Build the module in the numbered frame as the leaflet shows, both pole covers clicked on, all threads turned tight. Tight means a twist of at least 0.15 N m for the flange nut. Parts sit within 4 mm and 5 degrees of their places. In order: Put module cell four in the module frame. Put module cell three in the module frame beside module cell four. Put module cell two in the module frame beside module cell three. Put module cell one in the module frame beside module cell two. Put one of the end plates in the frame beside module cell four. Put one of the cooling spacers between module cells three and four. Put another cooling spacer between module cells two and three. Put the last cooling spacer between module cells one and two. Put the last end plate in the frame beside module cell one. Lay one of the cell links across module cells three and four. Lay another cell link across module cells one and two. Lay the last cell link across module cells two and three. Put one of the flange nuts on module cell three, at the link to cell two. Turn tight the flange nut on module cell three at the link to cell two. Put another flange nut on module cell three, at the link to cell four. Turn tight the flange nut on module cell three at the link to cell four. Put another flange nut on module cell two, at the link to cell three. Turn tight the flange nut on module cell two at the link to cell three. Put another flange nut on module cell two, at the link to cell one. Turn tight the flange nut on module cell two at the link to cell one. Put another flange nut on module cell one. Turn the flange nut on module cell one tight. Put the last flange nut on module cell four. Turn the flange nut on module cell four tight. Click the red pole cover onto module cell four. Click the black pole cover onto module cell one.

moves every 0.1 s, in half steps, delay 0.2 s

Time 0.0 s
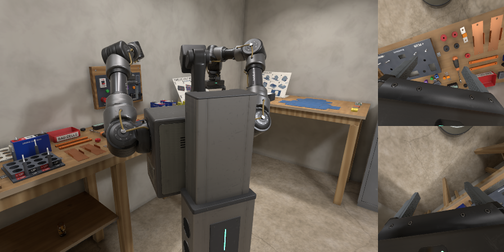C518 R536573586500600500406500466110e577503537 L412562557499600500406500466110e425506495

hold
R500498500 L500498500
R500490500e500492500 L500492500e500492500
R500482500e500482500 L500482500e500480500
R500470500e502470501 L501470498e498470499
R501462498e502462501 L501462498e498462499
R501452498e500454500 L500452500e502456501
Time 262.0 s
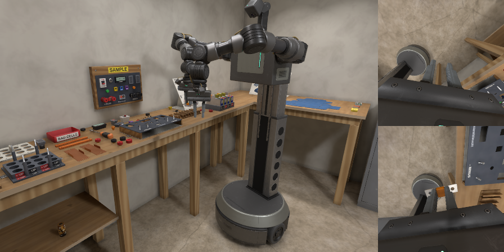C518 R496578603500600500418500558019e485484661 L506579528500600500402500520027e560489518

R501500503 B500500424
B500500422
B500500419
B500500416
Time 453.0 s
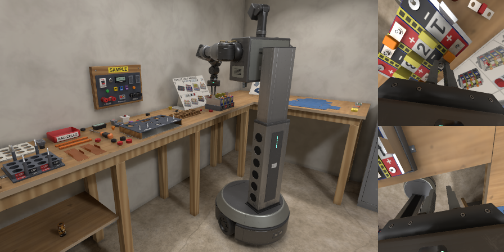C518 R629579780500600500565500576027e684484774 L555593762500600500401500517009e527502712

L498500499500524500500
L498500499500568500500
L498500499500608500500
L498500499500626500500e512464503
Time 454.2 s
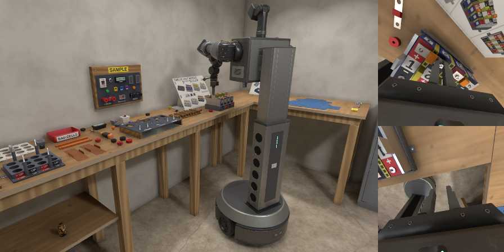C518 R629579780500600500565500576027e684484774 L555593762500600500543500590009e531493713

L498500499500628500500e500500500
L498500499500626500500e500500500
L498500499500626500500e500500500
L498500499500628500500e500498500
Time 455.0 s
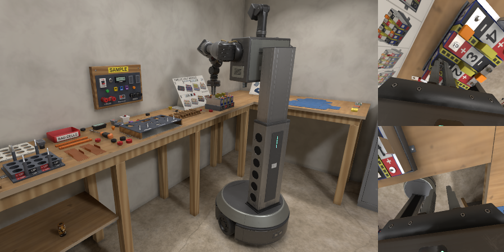C518 R629579780500600500565500576027e684485774 L555593762500600500585500448009e531493713

L498500499500602500500
L498500499500558500500
hold
hold
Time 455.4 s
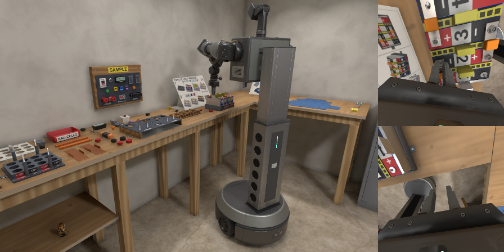C518 R629579780500600500565500576027e684484774 L555593762500600500536500407009e531492713

hold
L498500499500502500510
L498500499500500500505
L498500499500500500500
L500500500
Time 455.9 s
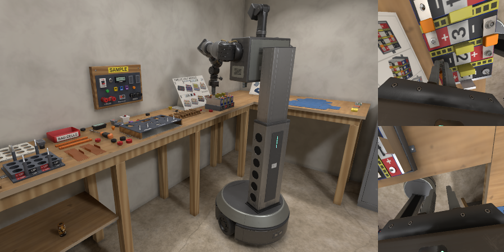C518 R629579780500600500565500576027e684484774 L554593762500600500534500406014e531492713

L502500501500474500500
L502500501500428500500
L500498500500388500500
L499500497500372500500
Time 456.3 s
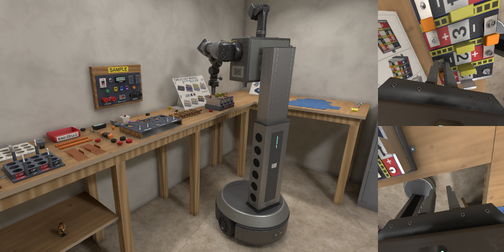C518 R629579780500600500565500576027e684484774 L555593762500600500544500410014e531494713

L498500499500384500500
L501500498500410500500
L500498500500446500486
hold
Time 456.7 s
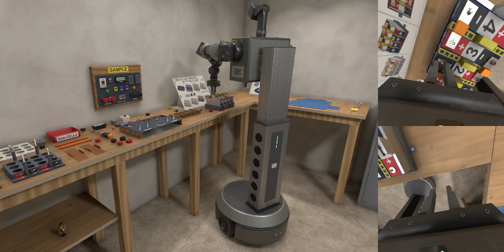C518 R629579780500600500565500576027e684484774 L554593762500600500596500472014e528499712

L500500500
hold
L500506500500500500500
L500518500
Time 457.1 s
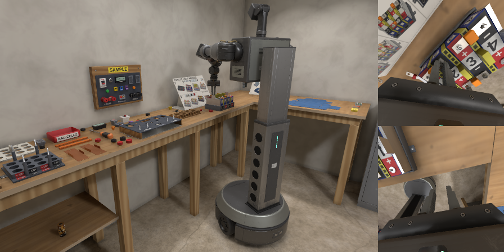C518 R629579780500600500565500576027e684484774 L555593762500600500599500483009e528500712

L500524500500518500500
L499524502500552500500
L498522499500582500500
L498520499498596499500
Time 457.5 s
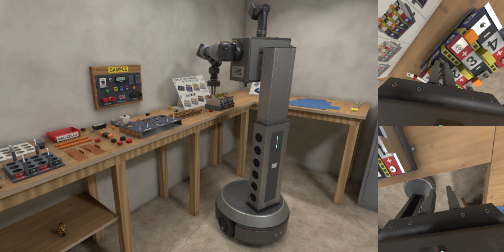C518 R629578780500600500565500576027e684484774 L555594762500600501596500471009e528500712

L498516499497580501500
L498506499497548501500
L498502499
L498500499
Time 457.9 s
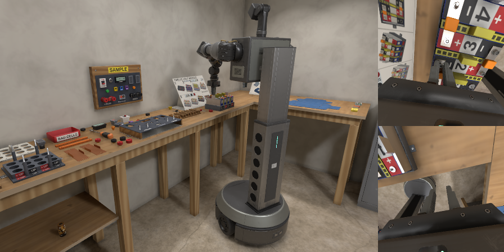C518 R629579780500600500565500576027e684485774 L555594762500600500571500430010e530496712

hold
hold
L500500500500502500510
L500500500500502500504
hold
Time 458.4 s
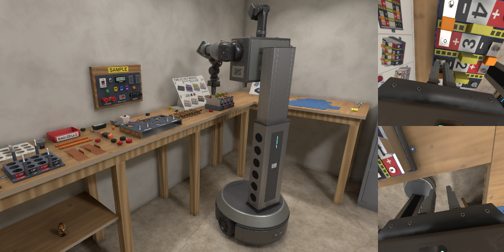C518 R629579780500600500565500576027e684484774 L555594762500600500570500429010e530496712

hold
L500500500500492500500
L500500500500452500500
L500498500500410500500
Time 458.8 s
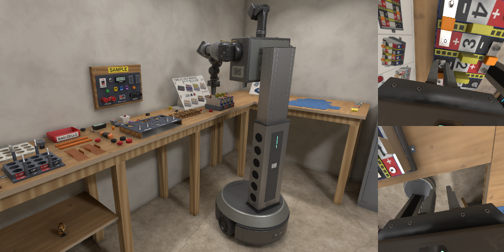C518 R629579780500600500565500576027e684484774 L555594762500600500571500429014e530496712

L498498499500404500500
L498498499500428500486
L499500497500462500500
hold
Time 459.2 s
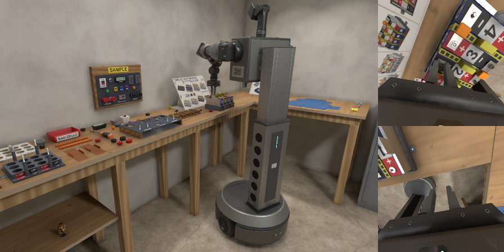C518 R629579780500600500565500576027e684484774 L554593762500600500597500475014e528500712

hold
hold
L500510500
L500520500500506500500
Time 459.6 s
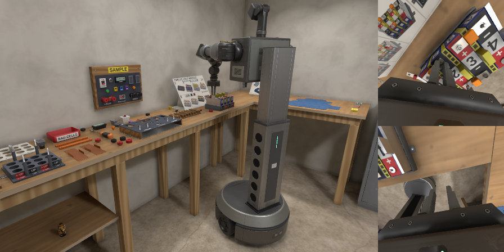C518 R629579780500600500565500576027e684484774 L555593762500600500598500481010e528500712

L500522500500534500500
L498522499500566500500
L498520499500588500500
L498518499500588500500
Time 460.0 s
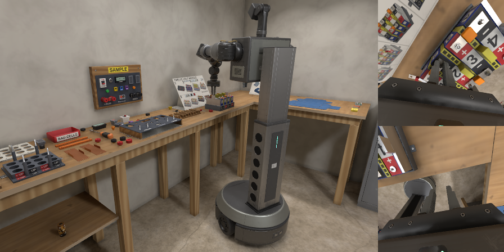C518 R629578780500600500565500576027e684484774 L555594762500600501590500456009e529500712

L498510499497562501500
L498502499
L498500499
hold
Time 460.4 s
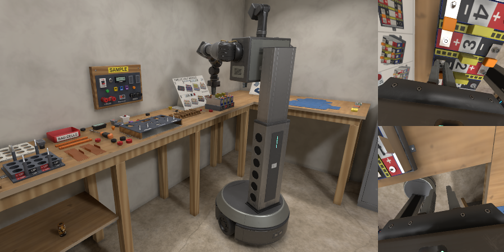C518 R629579780500600500565500576027e684485774 L555594762500600500570500429010e530496712

hold
L498500499500502500510
L500500500500502500504
hold
hold
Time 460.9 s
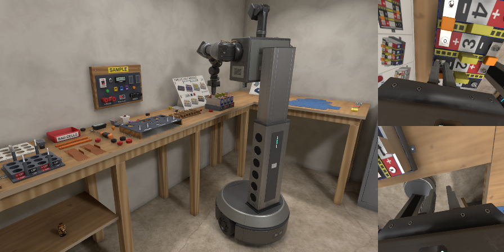C518 R629579780500600500565500576027e684484774 L555594762500600500570500429010e530496712

hold
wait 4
L499500497
hold
hold
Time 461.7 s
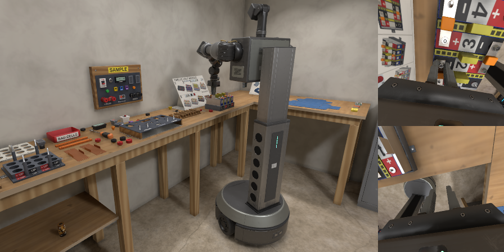C518 R629579780500600500565500576027e684484774 L555594762500600500570500428014e530496712

hold
L500474500
L497448497
L470436477502494501500
L441446453500490500500
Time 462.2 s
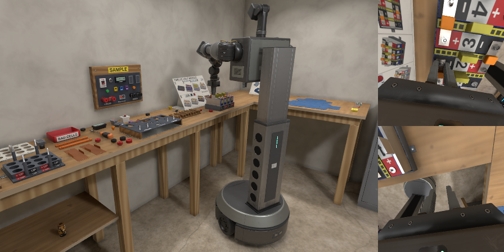C518 R629579780500600500565500576027e684484774 L554591762500600500570500428014e529493712

L409466431500486500500
L396486422501484498500
L389498417501482498500
L390500415498482499500
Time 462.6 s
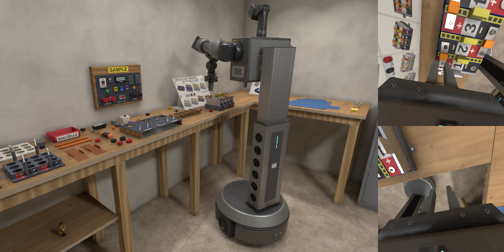C518 R629579780500600500565500576027e684484774 L543582752499600500574501433014e511486703

L392500416497482501500
L392500416497482501500e410490417
L390500415500482500500e412490407
L390500415500482500500
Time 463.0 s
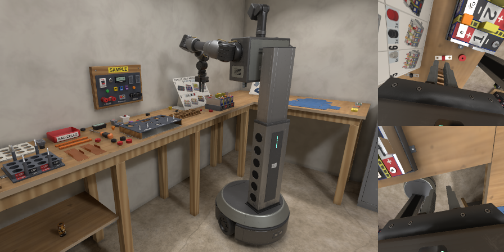C518 R629579780500600500565500576027e684484774 L522582736500600500582500442014e490485688

L389500417500482500500
L389500417500482500500
L393500418498482499500
L392500416498482499500
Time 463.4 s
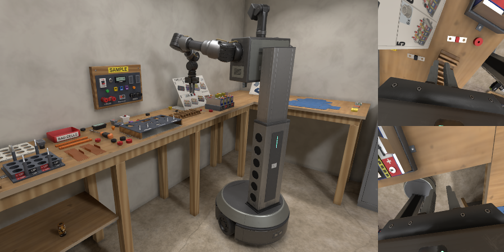C518 R629579780500600500565500576027e684485774 L500582720500600501588501453014e476484668

L392498416500482500500e458500399
L392500416500482500503e465500400
L392500416499484502500e470508402
L391500418499484502500e474524403
